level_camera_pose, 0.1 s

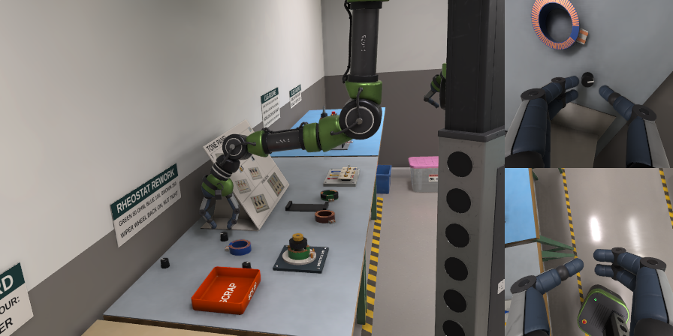R 725 342 1833, 13 86 49, 93 7 -36, 13, tips 0 -16 130, 12 14 131, -12 14 130. L -137 518 1252, 0 100 0, -100 0 -1, 29, tips 0 24 145, 12 -23 146, -12 -23 147. Base. Camera 572, -2 28 96, 100 9 0
R681585708513586549593507464013t500500500i500500500m500500500 L466630563500600500400500499029t500500500i500500500m500500500 B500500500

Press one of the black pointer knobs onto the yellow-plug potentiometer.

L466630563500600500400500499030
